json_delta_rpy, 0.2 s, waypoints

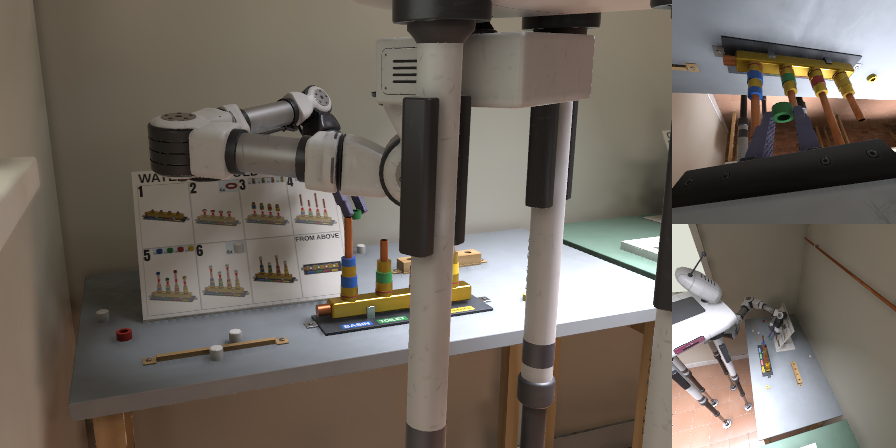R 499 -165 1020, -54 6 -84, -12 -99 0, 26. Base. Camera -281 757 1292, 65 -72 -24, -75 -66 -2

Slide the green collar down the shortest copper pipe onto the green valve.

{"arm": {"position": {"x": -34.6, "y": -15.8, "z": -5.5}, "rotation": {"roll": 0.0, "pitch": 0.0, "yaw": -17.7}, "grip": 0.00}, "base": {"forward": -0.1, "left": -0.1, "turn_left": 0.0}}
